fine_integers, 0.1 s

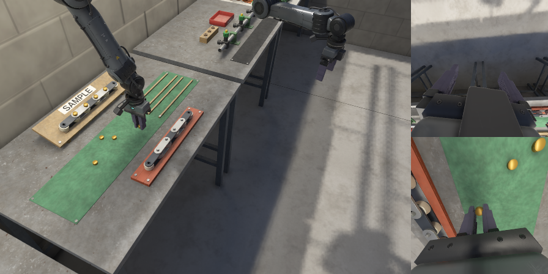R 62 -465 900, 0 0 -100, -96 -26 0, 18. L 526 185 1041, 0 0 -100, 0 -100 0, 94. Base. Camera 831 -975 1726, -45 54 -71, 76 65 2
6178,-46450,90000,24972,-19035,34,1786,52581,18520,104102,-31414,-2,-3,9400,0,0,0

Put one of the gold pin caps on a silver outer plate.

9168,-42590,91000,24981,-19027,7,0,52573,18528,104109,-31416,-1,-1,9400,10,6,1
